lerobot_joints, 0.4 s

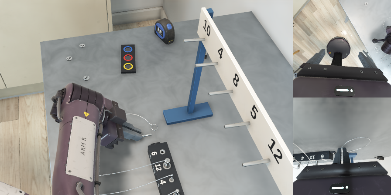R joints 18 60 -42 107 -49 -76 -35, 480 -402 16, 43 -56 -71, 79 61 0, 5. L joints 151 -4 -128 111 -28 44 -151, 373 -48 252, 0 0 -100, 0 -100 0, 110. Torso joints 748. Camera 54 -632 754, 57 27 -77, 45 -89 2
{"right_j1.pos": 17.9, "right_j2.pos": 60.4, "right_j3.pos": -41.9, "right_j4.pos": 106.6, "right_j5.pos": -48.7, "right_j6.pos": -75.9, "right_j7.pos": -35.0, "right_grip.pos": 5, "left_j1.pos": 151.3, "left_j2.pos": -4.3, "left_j3.pos": -128.1, "left_j4.pos": 111.1, "left_j5.pos": -27.8, "left_j6.pos": 43.7, "left_j7.pos": -150.9, "left_grip.pos": 100, "t1.pos": 748.5}

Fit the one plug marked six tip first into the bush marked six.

{"right_j1.pos": 16.5, "right_j2.pos": 59.8, "right_j3.pos": -38.7, "right_j4.pos": 107.3, "right_j5.pos": -51.7, "right_j6.pos": -76.5, "right_j7.pos": -34.1, "right_grip.pos": 0, "left_j1.pos": 151.3, "left_j2.pos": -4.3, "left_j3.pos": -128.1, "left_j4.pos": 111.1, "left_j5.pos": -27.8, "left_j6.pos": 43.7, "left_j7.pos": -150.9, "left_grip.pos": 100, "t1.pos": 748.5}
